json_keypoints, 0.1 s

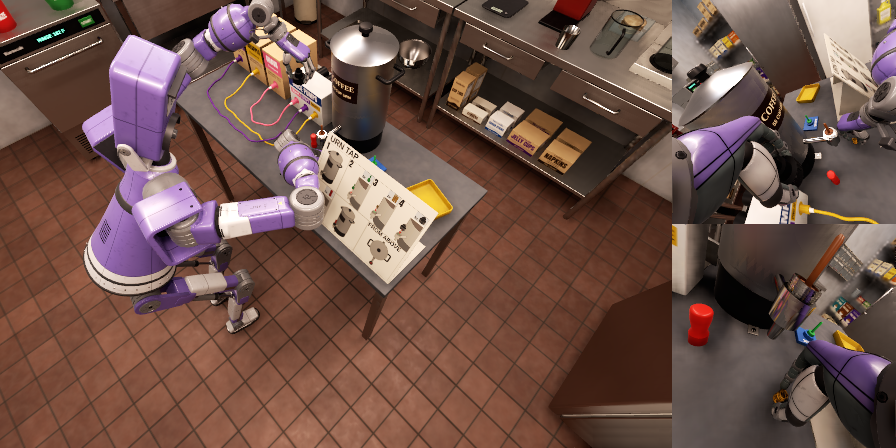R 569 -84 859, 0 0 -100, 93 -37 0, 13, tips 15 27 124, 15 65 126, 7 44 67, -10 41 60. L 633 114 1122, 0 0 -100, -62 79 0, 36, tips 14 -20 124, 24 -70 125, 6 -71 126, -10 -43 56. Base. Camera 126 -767 1872, 30 40 -87, 80 -60 0
{"right": {"points": [568.4, -83.6, 978.5, 553.5, -77.7, 858.5, 583.7, -89.9, 858.5], "thumb": [14.8, 27.3, 124.2], "index": [15.0, 65.5, 125.5], "middle": [6.5, 44.2, 67.1], "ring": [-9.9, 41.3, 60.0]}, "left": {"points": [632.8, 115.0, 1242.0, 615.9, 136.5, 1121.8, 650.3, 92.5, 1122.1], "thumb": [14.1, -19.8, 124.1], "index": [24.0, -70.5, 125.3], "middle": [6.1, -70.8, 125.6], "ring": [-10.4, -42.8, 55.8]}, "base": [0.0, 0.0, 0.000]}

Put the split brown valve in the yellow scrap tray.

{"right": {"points": [568.5, -83.6, 978.6, 552.6, -77.3, 858.6, 584.6, -90.2, 858.7], "thumb": [15.7, 26.7, 124.2], "index": [14.7, 67.2, 125.6], "middle": [6.5, 45.2, 71.1], "ring": [-9.9, 40.3, 65.0]}, "left": {"points": [632.8, 115.0, 1242.0, 620.4, 130.8, 1121.9, 645.8, 98.2, 1122.1], "thumb": [16.3, -41.8, 119.1], "index": [22.2, -58.5, 122.4], "middle": [6.1, -60.6, 122.5], "ring": [-10.6, -42.0, 56.5]}, "base": [0.0, 0.1, 0.000]}
